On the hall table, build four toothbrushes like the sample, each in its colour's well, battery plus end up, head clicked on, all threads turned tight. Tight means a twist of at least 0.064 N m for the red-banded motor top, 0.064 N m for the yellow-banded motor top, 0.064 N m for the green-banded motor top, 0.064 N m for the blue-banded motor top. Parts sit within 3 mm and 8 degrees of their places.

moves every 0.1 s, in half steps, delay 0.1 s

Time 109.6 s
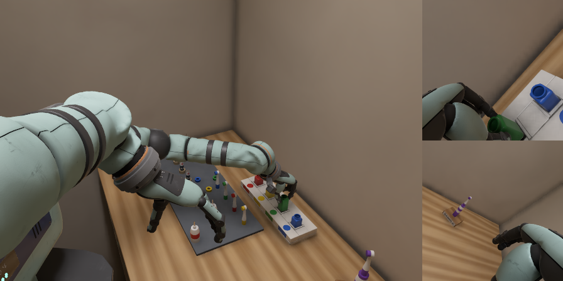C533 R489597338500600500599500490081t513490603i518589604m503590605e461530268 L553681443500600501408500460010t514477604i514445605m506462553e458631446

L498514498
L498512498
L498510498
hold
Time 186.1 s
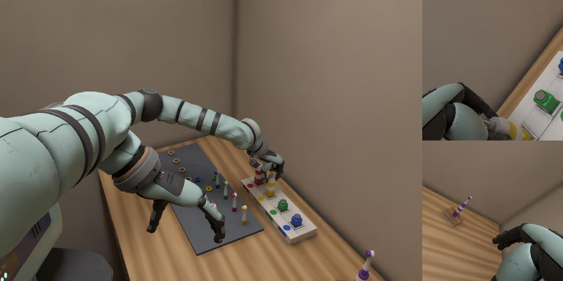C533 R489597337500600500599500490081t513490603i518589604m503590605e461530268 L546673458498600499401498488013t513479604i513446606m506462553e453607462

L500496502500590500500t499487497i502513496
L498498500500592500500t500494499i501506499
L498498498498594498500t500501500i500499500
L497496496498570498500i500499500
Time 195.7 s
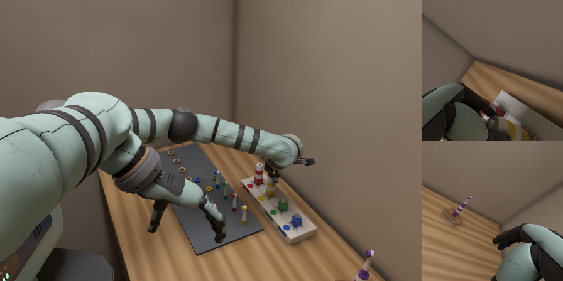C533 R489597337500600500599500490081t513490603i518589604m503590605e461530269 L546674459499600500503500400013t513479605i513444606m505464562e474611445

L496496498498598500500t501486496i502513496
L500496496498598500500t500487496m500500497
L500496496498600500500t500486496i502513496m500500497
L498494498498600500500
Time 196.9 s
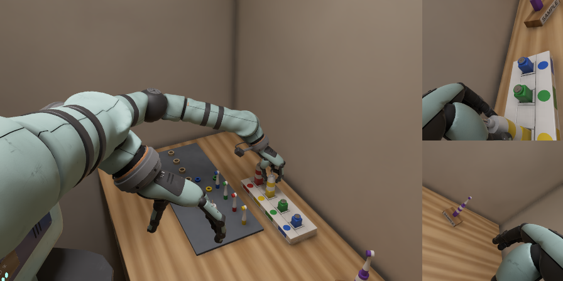C533 R489597338500600500599500490081t513490603i518589604m503590605e461530268 L546674459498600500413499549011t516478604i513445605m506463554e459610458

L497496494498546498500t496487496
L497494494500514500500
hold
Lt494487497i503514496
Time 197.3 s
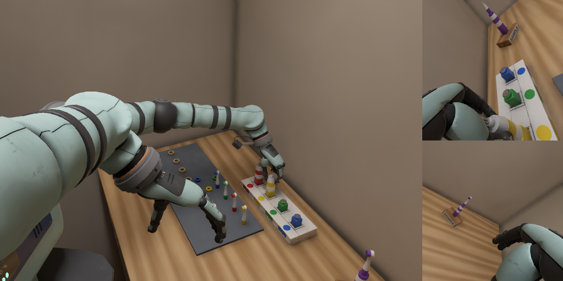C533 R489597338500600500599500490081t513490603i518589604m503590605e461530268 L546674459499600499424500565012t517478604i512445605m506462553e463612454

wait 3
Lt493487496
hold
hold
Lt500490497i501510497m500500501
Lt501503500i500497500m500500502
Lt500505500i499495500
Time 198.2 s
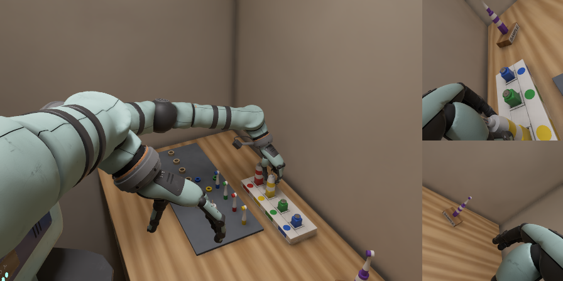C533 R489597338500600500599500490081t513490603i518589604m503590605e461530268 L546674459499600499424500565013t518478604i512444605m506462554e463612454

Lt500504500m500500502
Lm500500502
L496496498t501501500
Lt501499500i500501500m500500502
Lt500495500i501506500
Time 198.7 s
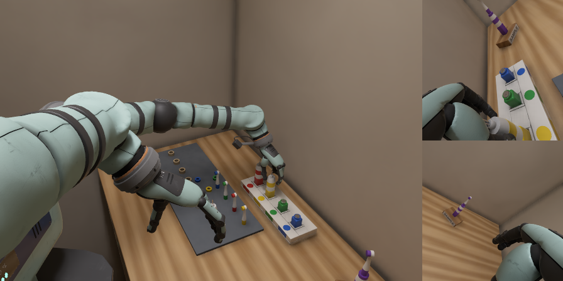C533 R489597338500600500599500490081t513490603i518589604m503590605e461530268 L546674458499600499424500565018t518482604i512440605m506462556e463612454

Lt499488498i502513498
Lt499483497i503518496
Lt495485497m500500501
Lt495485496
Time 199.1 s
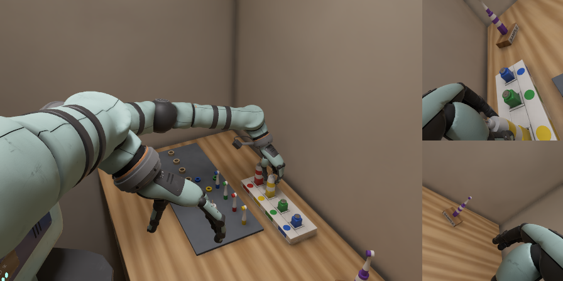C533 R489597338500600500599500490081t513490603i518589604m503590605e461530268 L546674458499600499424500565011t517478605i513445605m506462557e463612454

Li503515495
Lt496484495i504516494
Lt495483495
Li503516494
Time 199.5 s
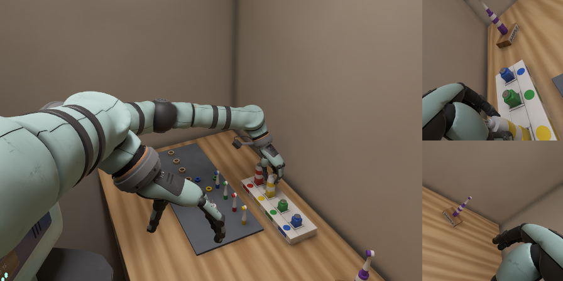C533 R489597338500600500599500490081t513490603i518589604m503590605e461530268 L546674458499600499424500565011t516477605i517446605m506462558e463612454

Lt494482496i502516495
Lt494481496i501517495
Lt495481496
Lt497485497i498512496
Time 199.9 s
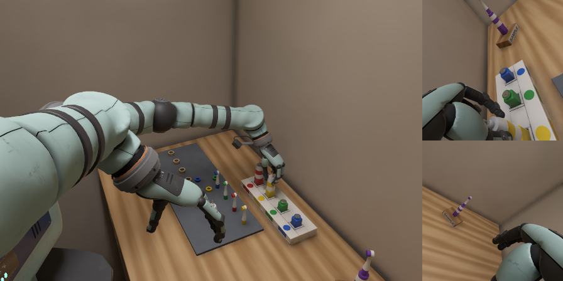C533 R489597337500600500599500490081t513490603i518589604m503590605e461530268 L545673458499600499424500565007t515476606i524450605m505462559e463612454

Lt492492498i500505498
Lt486499499i503497500
Lt485501498i504495500
Lt491502498i500493500
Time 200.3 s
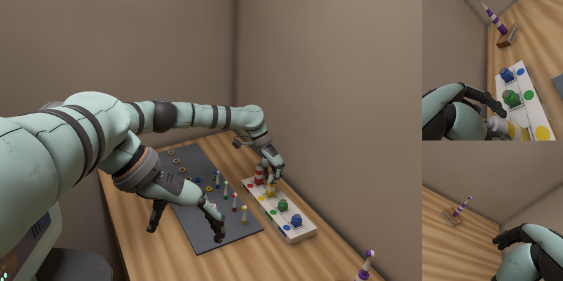C533 R489597338500600500599500490081t513490603i518589604m503590605e461530268 L546673458499600499424500565009t504477605i527448605m506462558e463612454

Lt504505499i493493500
Lt513506500i488494500
Lt513504500i487496500
Lt498499500i501500500m500500501
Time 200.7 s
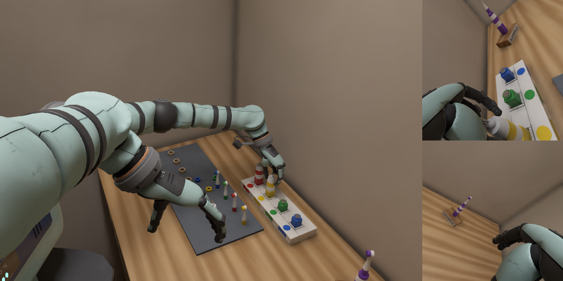C533 R489597338500600500599500490081t513490603i518589604m503590605e461530268 L546674458499600499424500565018t513482605i516440605m506462558e463612454

Lt499500500i497499501m500501504
Li497499500
L496494498t503501500i496499500
L496482498i498500500
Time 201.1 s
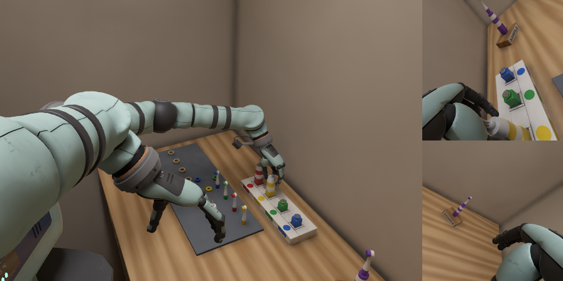C533 R489597338500600500599500490081t513490603i518589604m503590605e461530268 L546673458499600499424500565018t512482605i514439605m506463562e463612454

L496468498t501500500i499500500
L496456498
L496448498
L498452498
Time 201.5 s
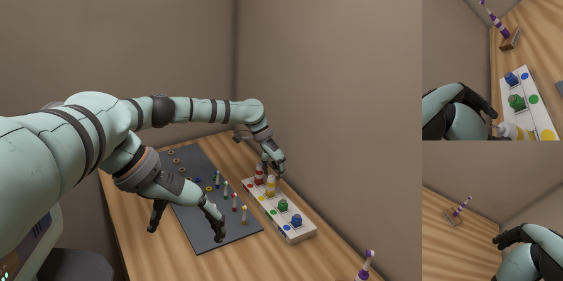C533 R489597338500600500599500490081t513490603i518589604m503590605e461530268 L545665458499600499424500565018t513482605i513439605m506463562e461608457

L498464498
L498478498
hold
hold
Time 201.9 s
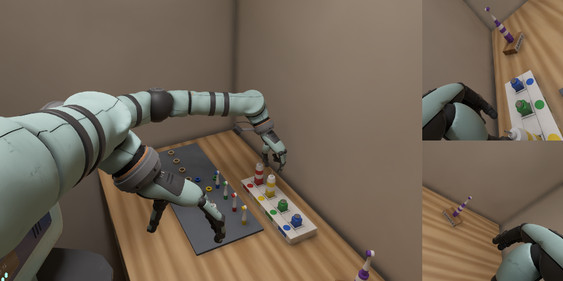C533 R489597338500600500599500490081t513490603i518589604m503590605e461530268 L546661458499600499424500565018t513482605i513439605m506463562e461606458

hold
hold
hold
L496498500
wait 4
L501494492500502498500
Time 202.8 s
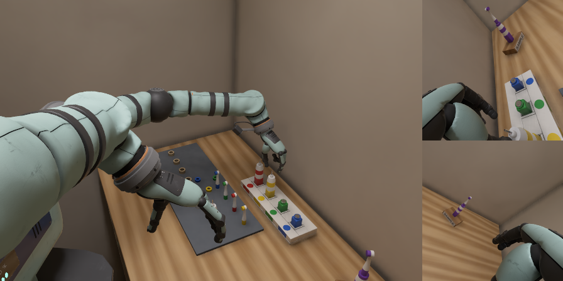C533 R489597338500600500599500490081t513490603i518589604m503590605e461530268 L546661458499600499424500565018t513482605i513439605m506463562e461606458

L506490485500504498500e509518489
L506488483500506498500e510532483
L503490490e509540479
L498494500e507542477
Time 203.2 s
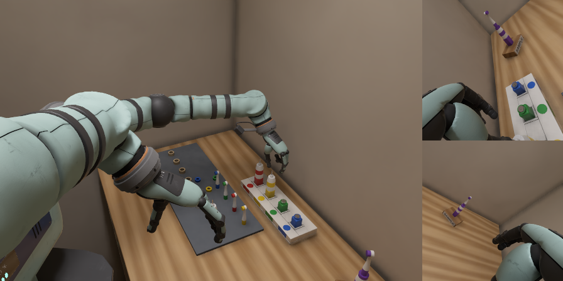C533 R489597337500600500599500490081t513490603i518589604m503590605e461530268 L547660456500600499426501568018t513482605i513439605m506463562e462611455

L491502509500496502500e502538480
L489504511502494502500e502530484
L489502509502496502500e501520488
L494498503500498500500
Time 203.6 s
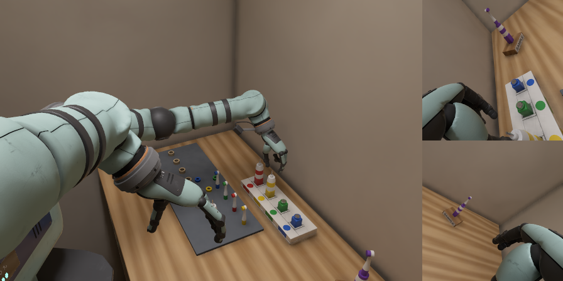C533 R489597338500600500599500490081t513490603i518589604m503590605e461530268 L546661458499600499425500566018t513482605i513439605m506463562e462618452

hold
hold
L493484495500496500500t500502500i500498500
L487474492500492500500t500504500i500496500
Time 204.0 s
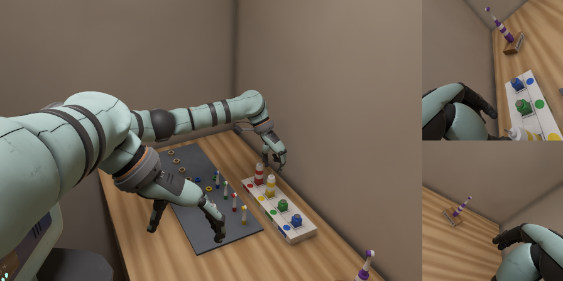C533 R489597337500600500599500490081t513490603i518589604m503590605e461530268 L545660458499600499424500564019t513483605i513439605m506463562e461619453

L473478489502482500500
L458490485502474500500
L448496479500468500500
L444498477498466500500
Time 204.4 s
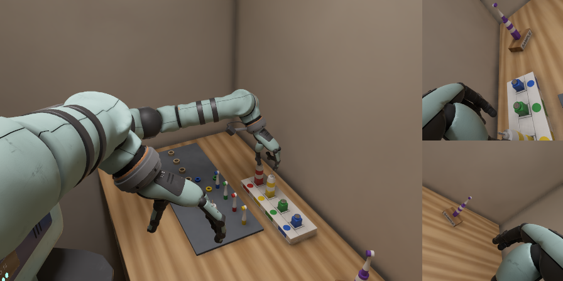C533 R489597338500600500599500490081t513490603i518589604m503590605e461530268 L538658455499600500413499549024t513486605i513435605m506463562e447620460

L446498477498466498500
L447498475500466500500
L447500475500466500500
L448502477498466500500
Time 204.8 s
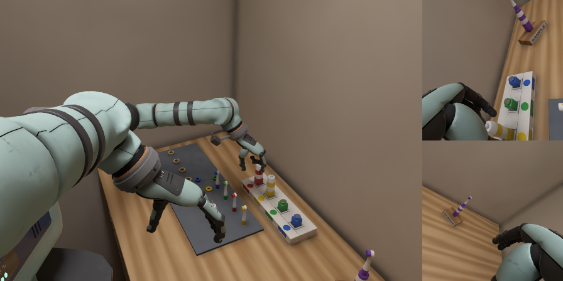C533 R489597337500600500599500490081t513490603i518589604m503590605e461530268 L526659451500600500403500524024t513486605i513435605m506463562e431619466

L448502477498466500500
L446504477500466500500
L446506477500466502500
L448508477500464502500
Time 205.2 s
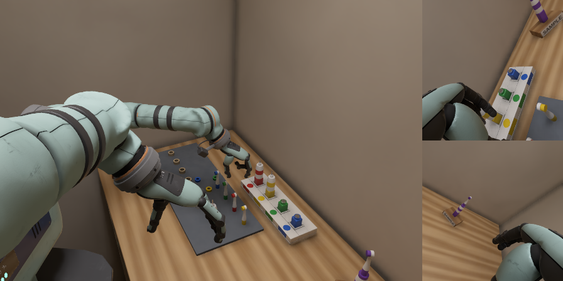C533 R489597338500600500599500490081t513490603i518589604m503590605e461530268 L515660446500600500400500498024t513486605i513435605m506463562e421618467

L450512480500464500500
L450516480500466500500
L452522480500466500500
L456526482500466500500
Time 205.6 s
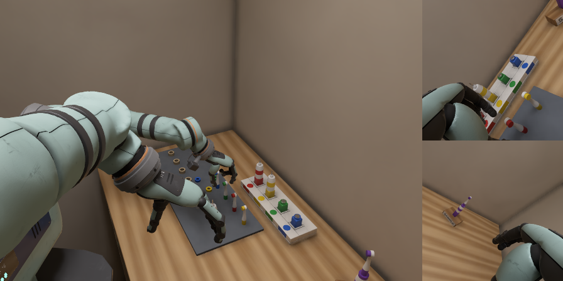C533 R489597337500600500599500490081t513490603i518589604m503590605e461530268 L504664442500600500404500472024t513486605i513435605m506463562e413622466

L468530486500468500500
L477532489500472500500
L487528492500480502500
L494522497500488502500
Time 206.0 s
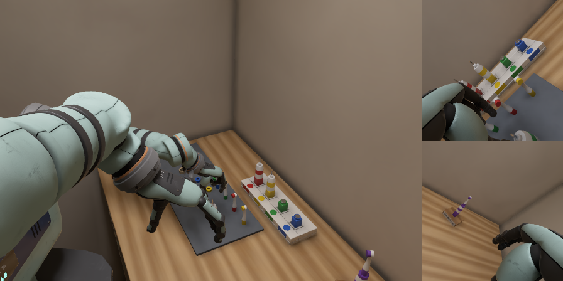C533 R489597337500600500599500490081t513490603i518589604m503590605e461530268 L499672440500600500412500453024t513486605i513435605m506463562e411630461

L498512498500494500500
hold
hold
hold
L498512500
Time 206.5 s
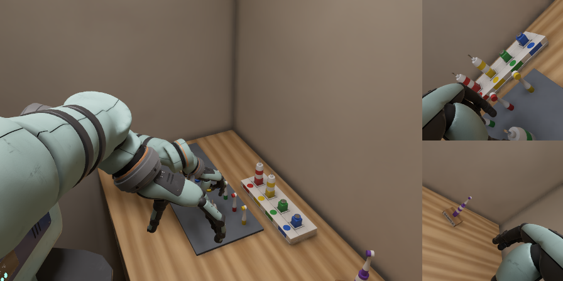C533 R489597338500600500599500490081t513490603i518589604m503590605e461530268 L499674440500600500413500450024t513486605i513435605m506463562e411631460

L498528502
L498542500
L498546500t500495500i500503500
L498534498t500493500i500505500
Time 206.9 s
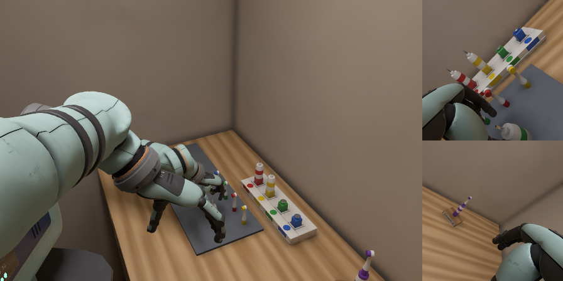C533 R489597338500600500599500490081t513490603i518589604m503590605e461530268 L499681440500600500413500450024t513486605i513435605m506463562e410635458

L498518498i500505500
Lt500494500i500505500
L498500500t500495500i500505500
Lt500495500i500505500
